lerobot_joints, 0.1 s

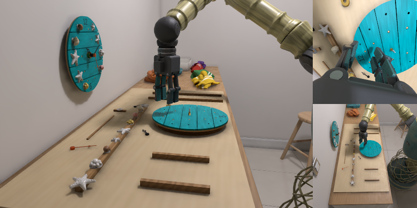R joints 135 34 43 111 -59 -64 13, 685 -151 92, 0 1 -100, -66 76 1, 46. Torso joints 471. Base. Camera 775 708 317, -6 -96 -28, -100 6 -1
{"j1.pos": 135.1, "j2.pos": 34.1, "j3.pos": 43.3, "j4.pos": 111.1, "j5.pos": -58.9, "j6.pos": -63.6, "j7.pos": 13.3, "grip.pos": 41, "t1.pos": 471.1, "forward.pos": 0.0, "left.pos": 0.0, "turn_left.pos": 0.0}

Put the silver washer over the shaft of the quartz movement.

{"j1.pos": 134.9, "j2.pos": 32.9, "j3.pos": 40.5, "j4.pos": 106.0, "j5.pos": -57.1, "j6.pos": -62.8, "j7.pos": 22.7, "grip.pos": 41, "t1.pos": 470.9, "forward.pos": 0.0, "left.pos": 0.0, "turn_left.pos": 0.0}
